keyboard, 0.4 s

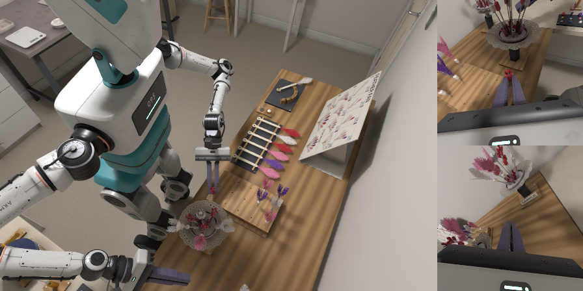R -107 870 128, 87 50 -6, -46 75 -48, 4. L -29 925 443, 0 67 -75, -100 0 0, 11. Base. Camera 1006, -1 82 58, 100 1 0

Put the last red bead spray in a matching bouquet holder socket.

R> z3 L> r17 x2
